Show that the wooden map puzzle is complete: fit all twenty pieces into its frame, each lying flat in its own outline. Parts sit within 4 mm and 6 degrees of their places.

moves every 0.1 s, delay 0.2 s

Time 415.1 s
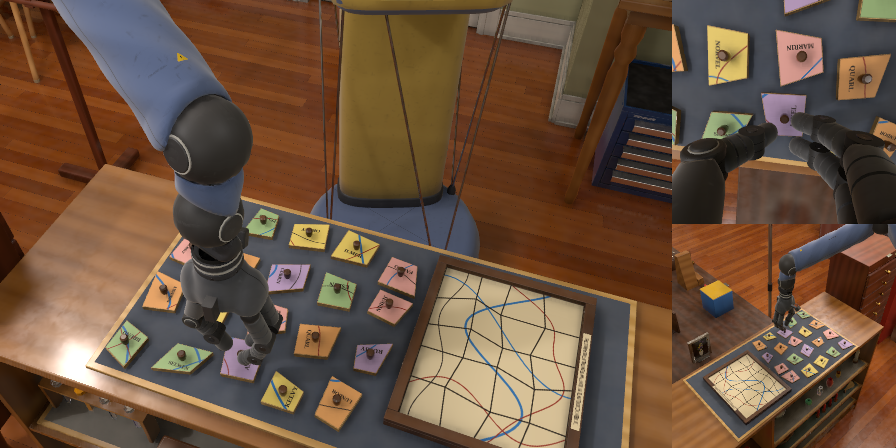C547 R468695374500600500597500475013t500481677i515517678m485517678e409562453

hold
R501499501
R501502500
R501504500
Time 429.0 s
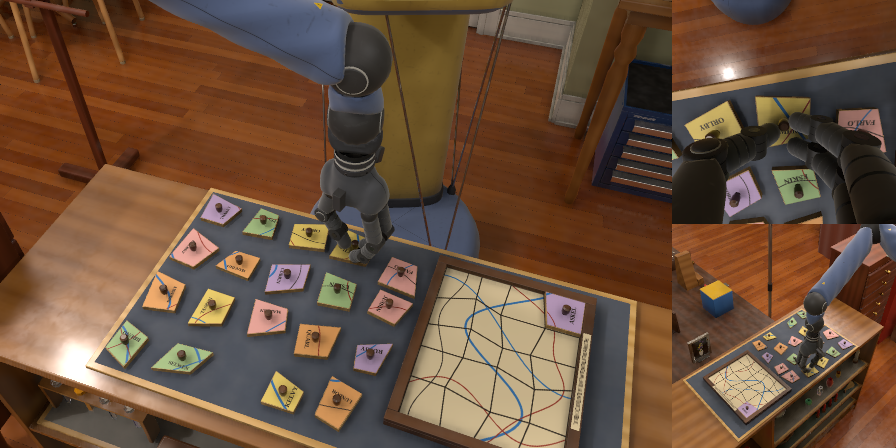C547 R510703427500600500584500446007t500484676i515514678m485514677e415572448

Rm500497499
Ri500493498
hold
hold
R501498501
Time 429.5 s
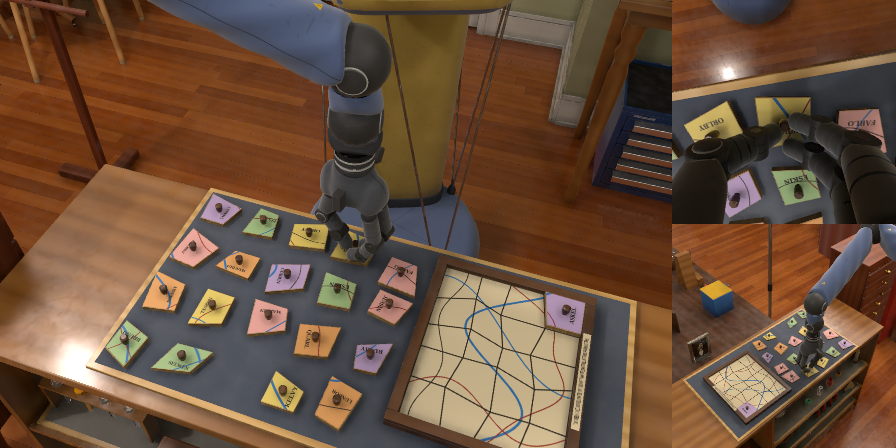C547 R510703427500600500584500446001t500487675i515513677m485509675e415572448

hold
R501496501
R501492501
R502487501500499501500
R505478500500494500500
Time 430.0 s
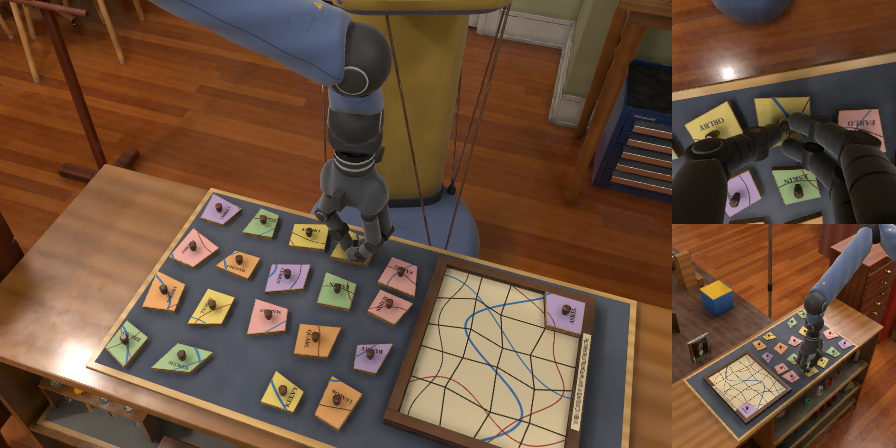C547 R510703427500600500584500446001t500487675i515514677m485508675e415572448

R511472497500488500500
R528476489500479500500e523482489
R547485481500472501500e546485477
R557493477500469501500t500504499m500500501e555491474
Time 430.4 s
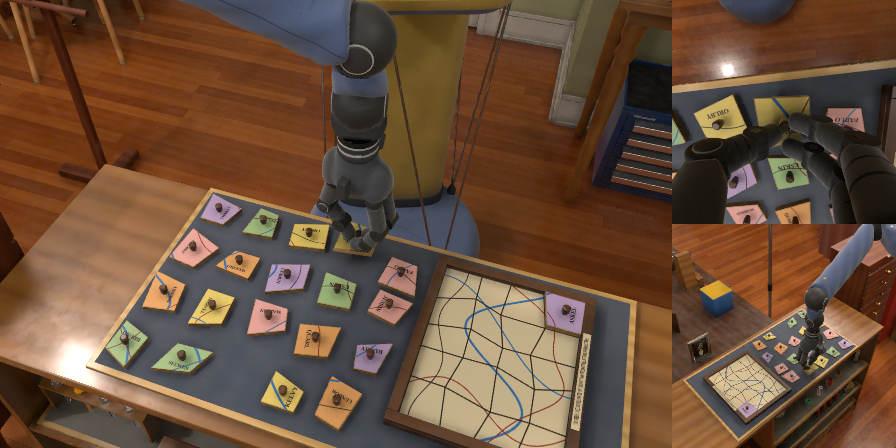C547 R512695426500600500588500453001t500487675i515514678m485508675e416567448

R559497476500469500500t500505498i500492497e555496477
R558498476500469500500m500499500e557497479
R558498476499468499500t500506498e557496482
R558498477499468499500e557496485
